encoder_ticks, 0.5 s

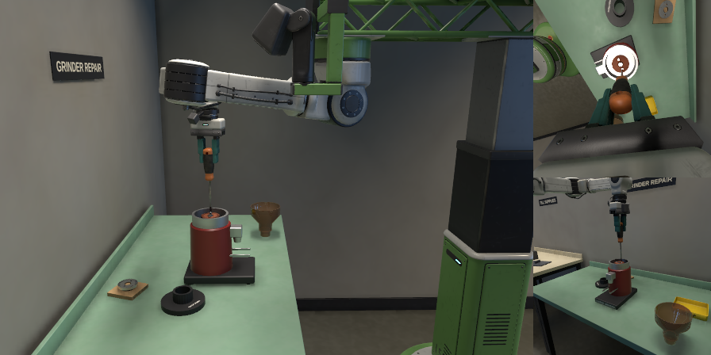R joints -22 98 91 108 -97 -87 15, 679 -227 383, 0 0 -100, 98 -19 0, 31. Torso joints 510. Base. Camera 541 1062 640, -3 -97 -24, -100 3 0
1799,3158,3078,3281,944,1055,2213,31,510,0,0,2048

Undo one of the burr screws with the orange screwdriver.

1801,3136,3054,3280,957,1024,2910,21,506,0,0,2048
